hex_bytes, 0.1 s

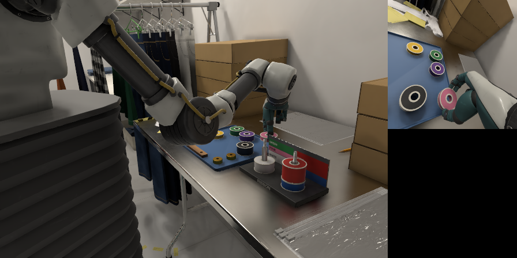R 228 322 824, 0 100 0, 19 0 98, 49, tips 15 12 124, 24 76 125, 7 76 125, -10 40 61, -21 40 55. Base. Camera 384, -2 34 94, 100 6 0

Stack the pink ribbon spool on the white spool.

81F73D736800800800A338007E580D7F980C80D7F480D80D8017FF7F37F97FE7EC800800800
